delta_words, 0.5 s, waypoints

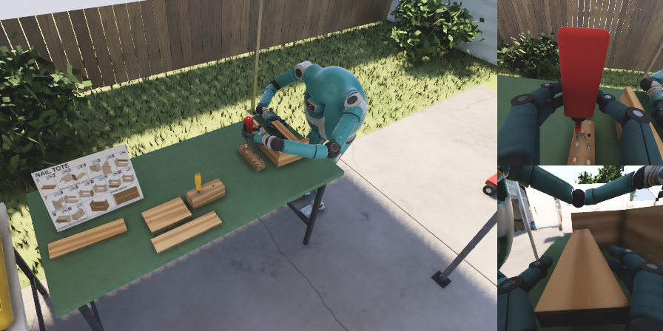R 271 1291 1753, 51 1 -86, -86 0 -51, 82, tips 0 -50 146, 12 49 147, -12 49 146. L 56 1151 1525, -64 20 75, 76 0 65, 35, tips 0 26 145, 12 -26 146, -12 -26 146. Base. Camera 1359, 3 68 73, 100 -5 0

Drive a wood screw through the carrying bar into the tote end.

R right 0 close 1i500500500m500501500 L down 18 near 1 tipright 1 close 14t500461479i500533486m500532487 B500500500
